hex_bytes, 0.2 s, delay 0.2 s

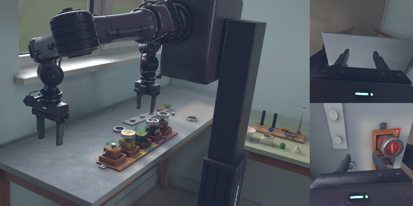R 2 495 1523, 0 100 0, 87 0 -49, 62. L -287 454 1007, 0 100 0, -87 0 50, 68. Base. Camera 1421, 3 29 96, 100 -9 0

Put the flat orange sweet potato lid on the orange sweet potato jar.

AB575F87C7F87F78046FC800800800800800800628800800800
